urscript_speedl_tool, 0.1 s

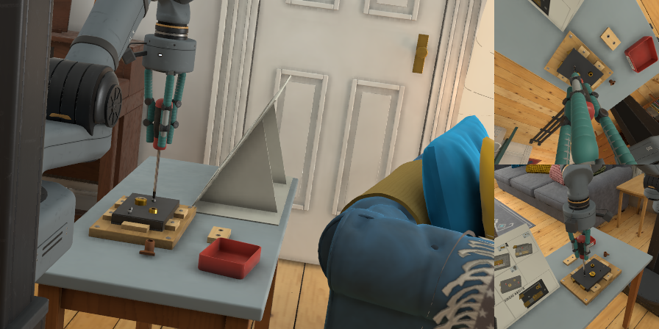R -128 357 1575, 0 100 0, 97 0 -26, 28. Camera 529, 3 24 97, 99 -12 0

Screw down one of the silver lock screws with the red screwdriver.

speedl(in_tool([-0.002, -0.002, -0.006, -0.02, -0.01, -2.24]), a=5)
rq_move(254)
